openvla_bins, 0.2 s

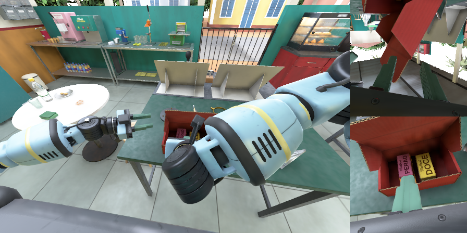R 41 82 414, 9 -8 99, 99 8 -9, 0. L -111 18 498, 93 -12 35, -29 -81 51, 40. Base. Head 8 42. Camera 1387, 0 -74 -67

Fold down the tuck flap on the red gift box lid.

128 128 128 128 128 128 0 135 117 121 139 171 143 92 128 128 128 128 128
